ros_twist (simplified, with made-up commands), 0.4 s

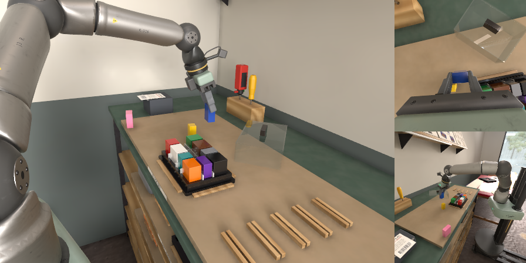R 646 148 148, 31 -15 -94, -46 -89 -1, 35. Base. Camera 37 -386 401, 66 64 -39, 70 -71 1

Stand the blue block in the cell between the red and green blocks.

twist: {linear: {x: -0.258, y: -0.040, z: 0.000}, angular: {x: -0.02, y: -0.01, z: 0.25}}
gripper: {position: 0.000}
cmd_vel: {linear: {x: 0.000, y: 0.000}, angular: {z: 0.000}}
